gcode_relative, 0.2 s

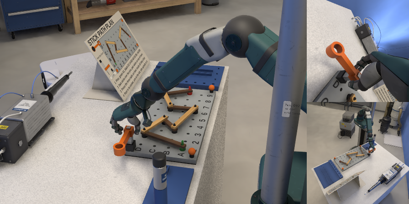R 362 634 1000, 34 -1 -94, 1 100 0, 41, tips 15 19 125, 24 74 125, 7 75 125. Base. Camera -763 225 1774, 84 24 -49, 25 -97 -4

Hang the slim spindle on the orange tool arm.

G91 G1 X0.0 Y0.2 Z11.0 A0.0 B0.0 C0.0 S40.5
